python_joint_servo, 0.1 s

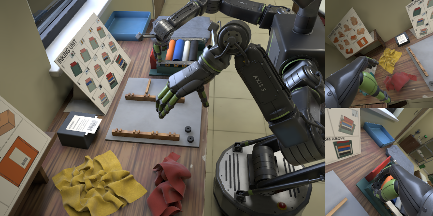R joints 103 14 -104 73 75 -106 125, 575 -138 92, 1 0 -100, 32 -95 0, 19, tips 14 29 124, 25 62 125, 6 64 126, -10 42 56, -22 42 51. L joints 126 76 -75 98 83 -107 31, 400 448 329, 1 0 -100, -97 -25 -1, 96, tips 15 12 123, 21 -106 124, 4 -106 125, -13 -107 122, -28 -104 102. Torso joints 290. Base. Camera 347 999 829, 14 -72 -67, -99 -15 -5
right.servo_j([1.800, 0.245, -1.815, 1.266, 1.315, -1.845, 2.178])
right.gripper.move(0.019)
right.move_thumb(0.014, 0.029, 0.124)
right.move_index(0.025, 0.062, 0.125)
right.move_middle(0.006, 0.064, 0.126)
right.move_ring(-0.010, 0.042, 0.056)
right.move_little(-0.022, 0.042, 0.051)
left.servo_j([2.191, 1.324, -1.314, 1.708, 1.449, -1.864, 0.549])
left.gripper.move(0.096)
left.move_thumb(0.015, 0.012, 0.123)
left.move_index(0.021, -0.106, 0.124)
left.move_middle(0.004, -0.106, 0.125)
left.move_ring(-0.013, -0.107, 0.122)
left.move_little(-0.028, -0.104, 0.102)
torso.move(0.290)
base.move(0.000, 0.000, 0.000)

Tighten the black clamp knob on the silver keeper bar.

right.servo_j([1.842, 0.360, -1.844, 1.468, 1.240, -1.662, 1.950])
right.gripper.move(0.027)
right.move_thumb(0.014, 0.024, 0.124)
right.move_index(0.025, 0.068, 0.125)
right.move_middle(0.006, 0.069, 0.126)
right.move_ring(-0.010, 0.041, 0.057)
left.servo_j([2.191, 1.323, -1.315, 1.709, 1.449, -1.863, 0.551])
